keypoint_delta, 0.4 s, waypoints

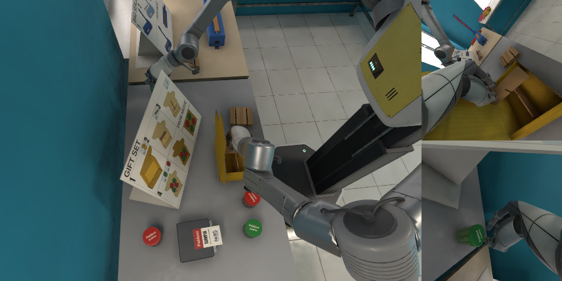R -202 831 717, -40 84 37, -71 -4 -70, 16, tips 16 34 134, 26 66 135, 7 66 135, -11 43 71. L 116 795 386, -26 97 3, 5 4 -100, 0, tips 17 -44 134, 26 -58 135, 7 -58 134, -11 -46 60. Base. Camera 1734, 4 89 46, 100 -5 0

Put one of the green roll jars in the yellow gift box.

R502500500499500499499500499t500500500m500500500r500500500 L500500500t497488495i499506498m499505498r500500500 B500500500
